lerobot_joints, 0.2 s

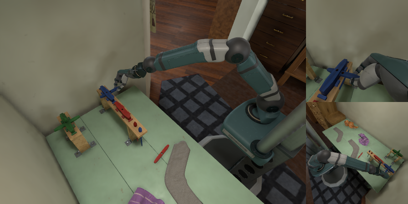R joints -43 39 77 13 56, 590 537 183, -4 64 -77, 100 2 -3, 4, tips 16 33 124, 16 59 126, 7 45 62. Torso joints 492. Base. Camera -32 755 854, 50 -37 -78, -59 -81 0
{"j1.pos": -42.6, "j2.pos": 38.9, "j3.pos": 77.0, "j4.pos": 13.5, "j5.pos": 55.5, "grip.pos": 4, "thumb_x.pos": 16.0, "thumb_y.pos": 33.2, "thumb_z.pos": 124.4, "index_x.pos": 16.3, "index_y.pos": 58.8, "index_z.pos": 125.6, "middle_x.pos": 6.8, "middle_y.pos": 44.8, "middle_z.pos": 62.4, "t1.pos": 491.9, "forward.pos": 0.0, "left.pos": 0.0, "turn_left.pos": 0.0}

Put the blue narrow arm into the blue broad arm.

{"j1.pos": -43.5, "j2.pos": 40.8, "j3.pos": 73.6, "j4.pos": 15.0, "j5.pos": 56.2, "grip.pos": 0, "thumb_x.pos": 17.4, "thumb_y.pos": 46.6, "thumb_z.pos": 120.4, "index_x.pos": 17.7, "index_y.pos": 45.6, "index_z.pos": 120.6, "middle_x.pos": 6.8, "middle_y.pos": 44.2, "middle_z.pos": 63.0, "t1.pos": 491.9, "forward.pos": 0.0, "left.pos": 0.0, "turn_left.pos": 0.0}
